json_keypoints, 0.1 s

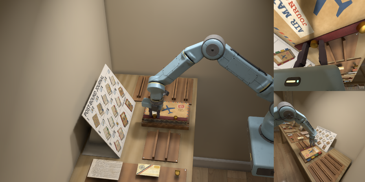R 640 -60 65, 0 1 -100, -98 20 0, 30. Base. Camera 455 1250 1240, 17 -78 -61, -98 -17 -5
{"arm": {"points": [640.7, -61.2, 184.8, 664.9, -64.9, 64.7, 616.1, -55.0, 64.9]}, "base": [0.0, 0.0, 0.000]}

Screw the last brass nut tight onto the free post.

{"arm": {"points": [640.6, -66.5, 184.9, 665.0, -58.8, 65.0, 616.9, -71.9, 64.8]}, "base": [0.0, 0.1, 0.000]}
